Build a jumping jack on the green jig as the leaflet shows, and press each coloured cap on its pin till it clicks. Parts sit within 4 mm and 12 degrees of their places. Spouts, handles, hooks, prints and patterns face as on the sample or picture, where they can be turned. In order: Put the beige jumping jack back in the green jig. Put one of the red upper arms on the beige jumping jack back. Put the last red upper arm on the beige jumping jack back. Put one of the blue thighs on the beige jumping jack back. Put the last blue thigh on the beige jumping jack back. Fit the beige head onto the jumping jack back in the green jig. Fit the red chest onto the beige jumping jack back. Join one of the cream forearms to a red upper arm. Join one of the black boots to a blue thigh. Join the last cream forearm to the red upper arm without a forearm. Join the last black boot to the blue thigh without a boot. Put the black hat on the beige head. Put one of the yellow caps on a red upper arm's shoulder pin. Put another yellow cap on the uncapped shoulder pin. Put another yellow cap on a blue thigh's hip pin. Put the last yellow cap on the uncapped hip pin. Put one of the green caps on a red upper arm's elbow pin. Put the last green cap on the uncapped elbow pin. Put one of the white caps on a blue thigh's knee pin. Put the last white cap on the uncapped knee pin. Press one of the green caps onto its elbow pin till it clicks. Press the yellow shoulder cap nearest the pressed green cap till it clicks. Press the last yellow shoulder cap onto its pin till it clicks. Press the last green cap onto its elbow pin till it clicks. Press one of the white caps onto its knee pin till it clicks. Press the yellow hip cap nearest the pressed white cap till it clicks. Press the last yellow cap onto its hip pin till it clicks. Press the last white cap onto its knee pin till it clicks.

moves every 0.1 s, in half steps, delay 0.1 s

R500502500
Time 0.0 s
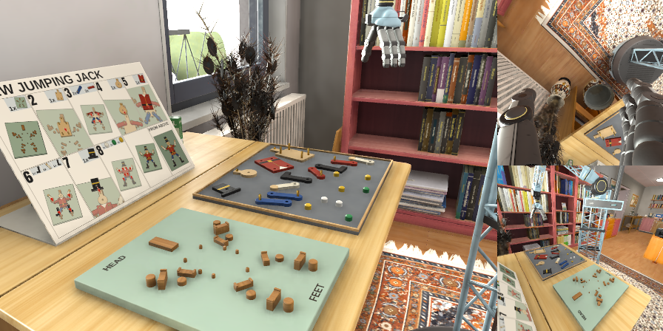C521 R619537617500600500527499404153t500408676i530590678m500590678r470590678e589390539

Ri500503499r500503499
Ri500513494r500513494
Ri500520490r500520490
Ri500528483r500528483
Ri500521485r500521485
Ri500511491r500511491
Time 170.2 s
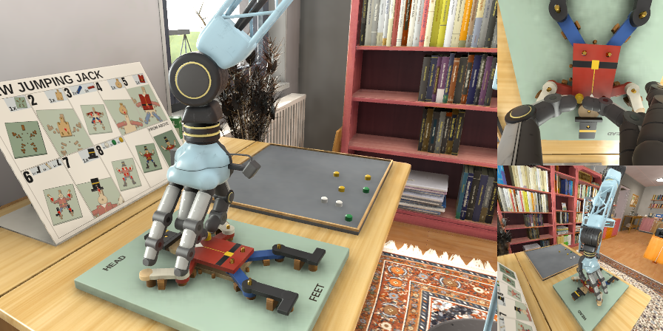C521 R480592407499600498454498411008t500482658i530614665m500513661r470615665e564444405

hold
Rt500501499m500498499
R500504500t500499500m500499500
Rm500501500
Rt500499500
Rt500499500m500502500
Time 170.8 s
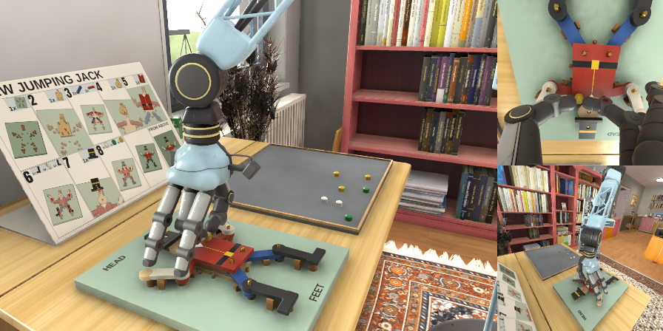C521 R480592407499600498454497412009t500482658i530614665m500514661r470615665e564444406

Rt500498500m500502500
Rt500495500i500501500m500505500r500501500
R500500500t500497500i500505496m500505500r500505496
R504482505i500507494r500506495
R514462512500502500500i500507494r500505496
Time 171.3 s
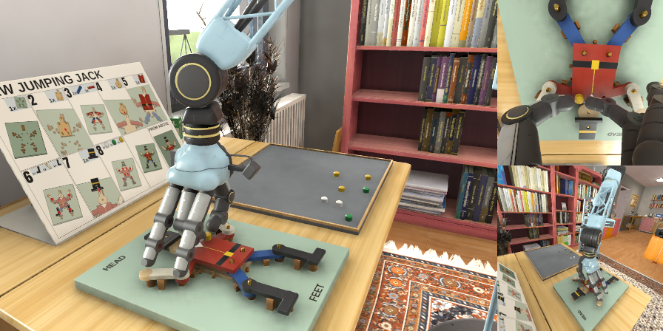C521 R480592407499600498454497412018t500478658i530617663m500519661r470618663e564444406

R537452534500504500500i500506495r500509492
R564462558500506500500e538420522
R582476578500508500500i500502498r500505496e538420532
R592486585501510498500r500504496e535426540
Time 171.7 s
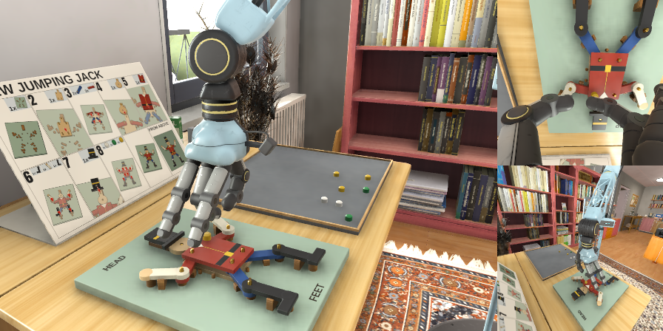C521 R489583416498600497451497413019t500478658i530623658m500520661r470622659e568434408

R598496590501510498500r500502498e531432546
R600500591501510498500i500501500e530436551
R600504594501510498500e527442556
R599504592500510497500e526448560
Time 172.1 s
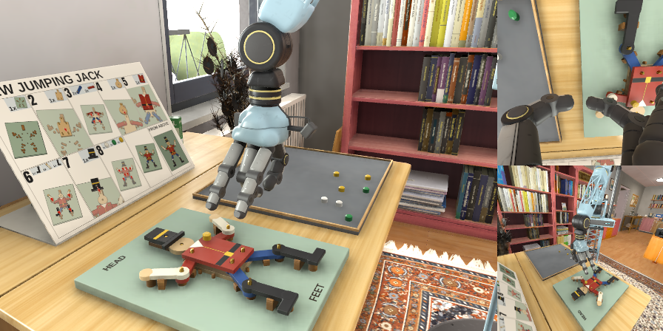C521 R509582434498600498445497417019t500478658i530625656m500520661r470625657e574421418

R599506592500510497500e525452565
R600508594500510500500e525456569
R600510594500510500500e524460576
R600514591501508498500
